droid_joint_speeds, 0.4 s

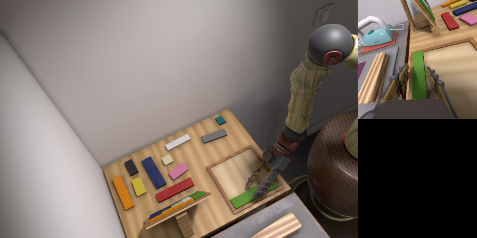R joints 27 8 50 124 -47 -51 20, 467 -41 54, 70 28 -65, 12 -95 -28, 51. Torso joints 179. Base. Camera 760 414 1239, -8 -61 -79, -94 31 -14

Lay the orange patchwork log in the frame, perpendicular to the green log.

[-0.28, -0.15, 0.03, -0.16, 0.85, 0.28, -0.38, 0.57, 0.000, 0.000, 0.000, 0.000]
